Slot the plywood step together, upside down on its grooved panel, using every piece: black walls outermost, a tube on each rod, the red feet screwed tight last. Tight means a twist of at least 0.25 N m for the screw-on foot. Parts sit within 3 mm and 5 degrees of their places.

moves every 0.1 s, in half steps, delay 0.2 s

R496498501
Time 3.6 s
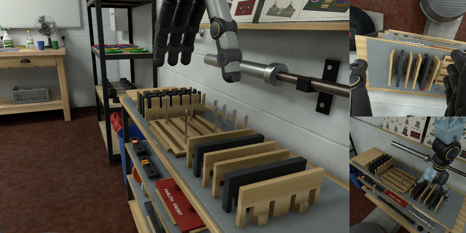C520 R508517362500600500454500589152t500408676i530590678m500590678r470590678e466335375

hold
R496496501
Re512528483
R496496501e508530484
Re507532486
Re505530487
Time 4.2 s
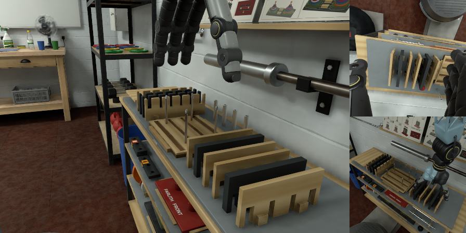C520 R508516362500600500454500589152t500408676i530590678m500590678r470590678e465335375

R497498503e505532487
Re502534488
Re502534490
R497496503e500536489
Re498536489
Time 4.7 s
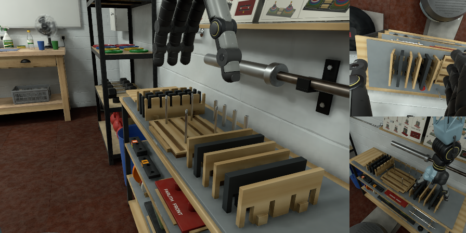C520 R508516362500600500454500589152t500408676i530590678m500590678r470590678e461337376

Re495538490
Re495540490
Re495540492
Re495542492
Re495542492
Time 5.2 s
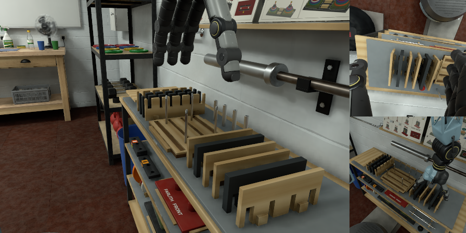C520 R508516362500600500454500589152t500408676i530590678m500590678r470590678e455340377

Re495544492
Re495544492
Re496546492
Re498544493
Re500544494
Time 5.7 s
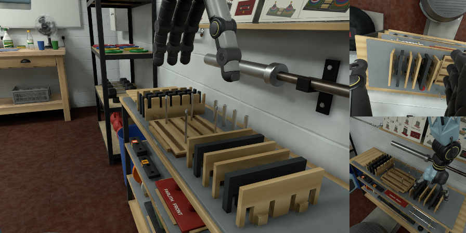C520 R508516362500600500454500589152t500408676i530590678m500590678r470590678e447344380

Re500546494
Re500548494
Re500548494
Re500548494
Re503548492
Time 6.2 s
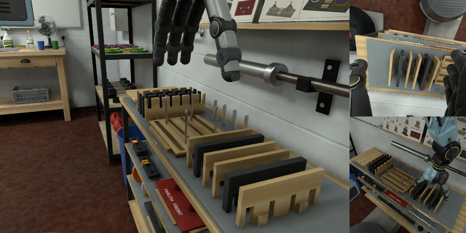C520 R508516362500600500454500589152t500408676i530590678m500590678r470590678e439350383

Re505548493
R496498501e507548494
Re507548494
Re507548492
Re508548490
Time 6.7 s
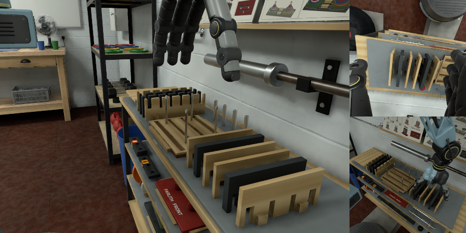C520 R508516362500600500454500589152t500408676i530590678m500590678r470590678e431356386

R497498501e510548491
Re514546490
R497498501e519540488
Re524536486
Re527534484
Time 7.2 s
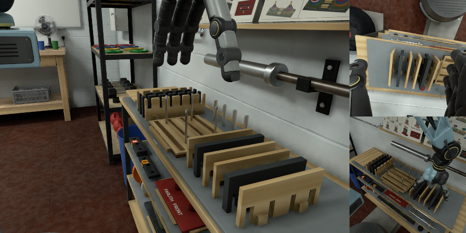C520 R508516362500600500454500589152t500408676i530590678m500590678r470590678e424363389

hold
Re530528483
hold
hold
R497498501
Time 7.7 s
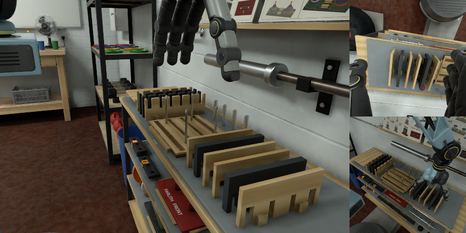C520 R508516362500600500454500589152t500408676i530590678m500590678r470590678e421366391

hold
hold
hold
R494500521t500502500i500498500m500498500r500498500
R494506545t500506500i500494500m500494500r500494500
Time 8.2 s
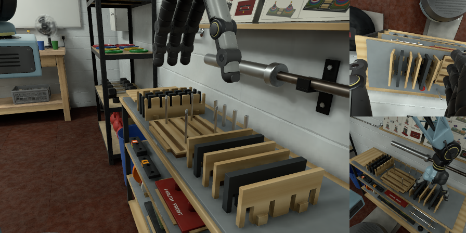C520 R508517362500600500454500589152t500408676i530590678m500590678r470590678e421367391

R494510574500502500500t500509500i500491500m500491500r500491500
R494514593502502501500t500510500i500490500m500490500r500490500
R494516609502502501500t500510499i500490499m500490499r500490499
R494518615502502501500t500508499i500490499m500490499r500490499
R493518619502502501500t500507500i500490500m500490500r500490500
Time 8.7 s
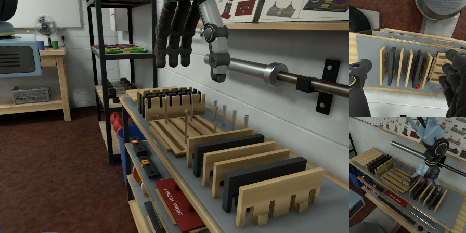C520 R508520377499600501455499589138t500418677i530579679m500579679r470579679e422366395

R491518618503502499500t500506500i500490500m500490500r500490500
R492518616504502499500t500507500i500489500m500489500r500489500
R492518616504502501500t500508500i500489500m500489500r500489500
R495518618504502501500t500508499i500488500m500488500r500488500
R493518619t500509499i500488500m500488500r500488500
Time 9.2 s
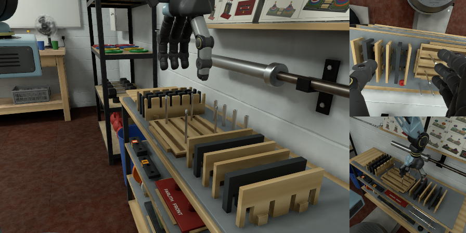C520 R507525407499600502457498590111t500428676i530563678m500563678r470563678e425366403

R491518618502502501500t500509500i500488500m500488500r500488500
R492518616503502499500t500509500i500489500m500489500r500489500
R494518617504502499500t500510500i500489500m500489500r500489500
R494518617504502501500t500511500i500488500m500488500r500488500
R494518617t500511500i500488500m500488500r500488500
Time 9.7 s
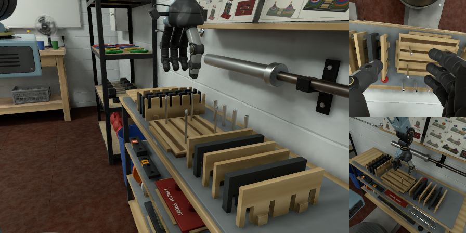C520 R506530437499600503459496591082t500440676i530546678m500546678r470546678e431369413

R493520619502502501500t500510500i500488500m500488500r500488500
R493518619503504499500t500511500i500488500m500488500r500488500
R492518616t500512500i500488500m500488500r500488500
R494518617504502499500t500512500i500489500m500489500r500489500
R492520616t500512500i500495500m500495500r500495500
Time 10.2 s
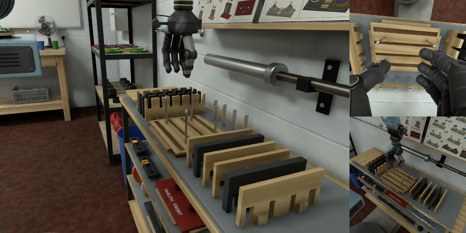C520 R505535466498600505462495592050t500455676i530528678m500528678r470528678e439373426

R494520617504502501500t500512500i500496500m500496500r500496500
R494518617t500512500
R493518619503502499500i500499500m500499500r500499500
R490522614503502499500t500507498i500496499m500496499r500496499
R490534603503502499500t500501500i500499500m500499500r500499500
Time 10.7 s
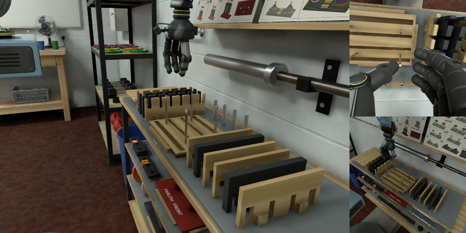C520 R504541496497600507463492593024t500472676i530520678m500520678r470520678e446381441

R495548583503502499500t500503500i500501500m500501500r500501500
R496554552t500506498i500498499m500498499r500498499
R498548523t500515495i500493498m500493498r500493498
R496528505t500501500i500501500m500501500r500501500
Rt500502500i500499500m500499500r500499500
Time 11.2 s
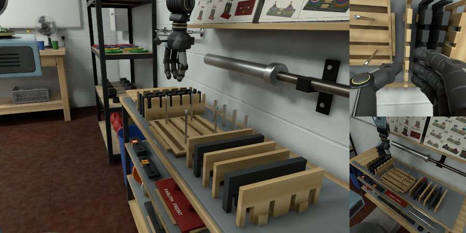C520 R503550516497600508464492593018t500477675i530519678m500519678r470519678e452391456

Rt500494503i500505501m500505501r500505501
Ri500503501m500503501r500503501
hold
hold
hold
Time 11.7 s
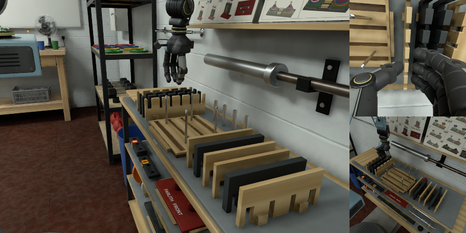C520 R503554517497600508464491593016t500479676i530519678m500519678r470519678e454393458

R495498502
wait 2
R497498501
hold
R497506501
R495522502
R494540504502500501500
R494554504e545546504
